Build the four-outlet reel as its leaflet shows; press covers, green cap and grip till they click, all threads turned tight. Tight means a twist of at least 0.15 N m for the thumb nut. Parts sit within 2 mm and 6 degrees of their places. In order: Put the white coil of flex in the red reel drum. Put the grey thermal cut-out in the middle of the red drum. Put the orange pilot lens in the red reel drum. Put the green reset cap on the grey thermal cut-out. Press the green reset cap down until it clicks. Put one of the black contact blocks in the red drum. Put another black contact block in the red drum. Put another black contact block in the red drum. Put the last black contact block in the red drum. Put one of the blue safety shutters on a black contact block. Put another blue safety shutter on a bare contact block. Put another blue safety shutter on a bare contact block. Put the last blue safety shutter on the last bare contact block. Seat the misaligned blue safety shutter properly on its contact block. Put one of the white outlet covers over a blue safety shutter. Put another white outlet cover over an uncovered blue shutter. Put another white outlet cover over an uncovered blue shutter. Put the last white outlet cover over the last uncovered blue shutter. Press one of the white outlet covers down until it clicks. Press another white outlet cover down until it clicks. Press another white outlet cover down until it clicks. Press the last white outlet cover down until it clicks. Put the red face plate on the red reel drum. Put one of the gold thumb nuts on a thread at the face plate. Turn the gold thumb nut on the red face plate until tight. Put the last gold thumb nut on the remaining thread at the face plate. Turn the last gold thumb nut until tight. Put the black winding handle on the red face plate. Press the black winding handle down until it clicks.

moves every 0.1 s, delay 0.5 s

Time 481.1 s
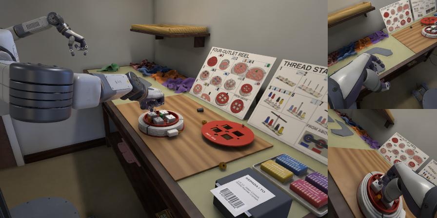C523 R490589453511594533554467577000t521544580i518547624m506544574r490540566l478538559e448532341 L382550567510593464405498469027t515486624i521423625m506466576r491468567l480466561e277530563

R501516500
R500517500i499502501
R500517499
hold
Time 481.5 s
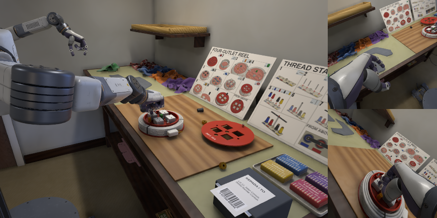C523 R490590453512593533554466577000t521544580i518547624m506544574r490540566l478538559e449533342 L382550567510593464405498469027t515486624i521423625m506466576r491468567l480466561e277530563

R501515500
R501511500
R501506500
R501502500
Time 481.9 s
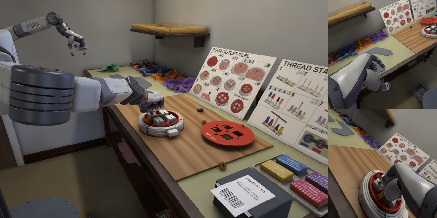C523 R490591453513593534554465577000t521544580i517547624m506544574r490540566l478538559e449533342 L382550567510593464405498469027t515486624i521423625m506466576r491468567l480466561e277530563

R501496501
R501489501i499500500e500492501
R500487500i499500500
Ri500499500
